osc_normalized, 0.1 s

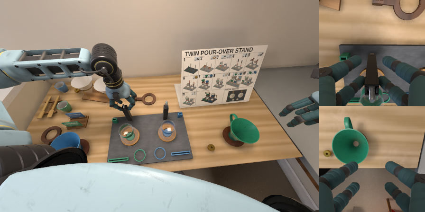R 362 -381 1020, 0 0 -100, 30 -95 0, 40, tips 19 -28 131, 19 28 131, -19 29 131, -19 -28 131. L 354 216 925, 0 0 -100, 29 -96 0, 30, tips 18 23 131, 19 -23 131, -19 -17 132, -19 17 132. Base. Head 12 57. Camera 121 13 1336, 53 11 -84, 20 -98 0

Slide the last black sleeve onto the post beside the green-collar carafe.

[0.000, 0.000, 0.000, 0.000, 0.000, 0.000, 0.29, 0.000, 0.000, 0.000, 0.000, 0.000, 0.000, 0.000, 0.000, 0.000, 0.000, 0.000, 0.000, -0.001, 0.001, -0.022, 0.000, 0.000, 0.000, 0.46, 0.000, 0.000, 0.000, 0.000, 0.000, 0.000, 0.000, 0.000, 0.000, 0.000, 0.000, 0.000, 0.000, 0.000, 0.000, 0.000, 0.000]
